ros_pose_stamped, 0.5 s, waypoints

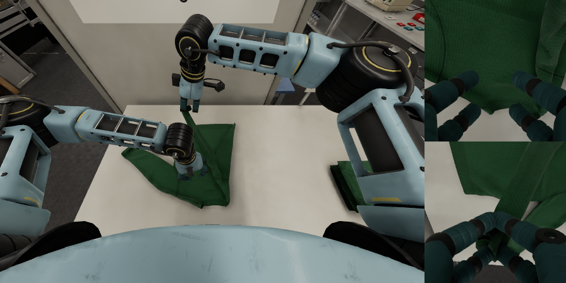R 486 78 288, 14 19 -97, -99 4 -13, 0, tips 18 -5 131, 19 4 132, -19 8 130, -19 -8 130. L 312 69 125, 0 -6 -100, 26 -96 6, 29, tips 19 23 131, 19 -23 131, -19 -22 131, -19 22 131. Base. Head 0 57. Camera 124 1 636, 54 0 -84, 0 -100 0
right_pose: {position: {x: 0.4861, y: 0.0775, z: 0.2880}, orientation: {x: -0.694, y: 0.710, z: 0.021, w: 0.118}}
right_gripper: {position: 0.0000}
right_thumb: {thumb_x: 0.0185, thumb_y: -0.0047, thumb_z: 0.1312}
right_index: {index_x: 0.0186, index_y: 0.0045, index_z: 0.1317}
right_middle: {middle_x: -0.0186, middle_y: 0.0077, middle_z: 0.1298}
right_ring: {ring_x: -0.0186, ring_y: -0.0081, ring_z: 0.1299}
left_pose: {position: {x: 0.3116, y: 0.0688, z: 0.1247}, orientation: {x: 0.991, y: 0.132, z: -0.004, w: 0.030}}
left_gripper: {position: 0.0294}
left_thumb: {thumb_x: 0.0185, thumb_y: 0.0228, thumb_z: 0.1311}
left_index: {index_x: 0.0186, index_y: -0.0228, index_z: 0.1311}
left_middle: {middle_x: -0.0186, middle_y: -0.0222, middle_z: 0.1308}
left_ring: {ring_x: -0.0186, ring_y: 0.0220, ring_z: 0.1311}
base: {forward: 0.0000, left: 0.0000, turn_left: 0.000}
head: {pan: 0.000, tilt: 1.000}

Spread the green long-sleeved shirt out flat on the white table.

right_pose: {position: {x: 0.4861, y: 0.0772, z: 0.2880}, orientation: {x: -0.694, y: 0.710, z: 0.021, w: 0.118}}
right_thumb: {thumb_x: 0.0190, thumb_y: 0.0203, thumb_z: 0.1152}
right_index: {index_x: 0.0186, index_y: -0.0318, index_z: 0.1032}
right_middle: {middle_x: -0.0186, middle_y: -0.0241, middle_z: 0.1078}
right_ring: {ring_x: -0.0186, ring_y: 0.0247, ring_z: 0.1070}
left_pose: {position: {x: 0.3138, y: -0.0004, z: 0.1067}, orientation: {x: 1.000, y: 0.020, z: -0.001, w: 0.023}}
left_gripper: {position: 0.0289}
left_thumb: {thumb_x: 0.0185, thumb_y: 0.0230, thumb_z: 0.1305}
left_index: {index_x: 0.0186, index_y: -0.0227, index_z: 0.1312}
left_middle: {middle_x: -0.0186, middle_y: -0.0229, middle_z: 0.1314}
left_ring: {ring_x: -0.0186, ring_y: 0.0229, ring_z: 0.1312}
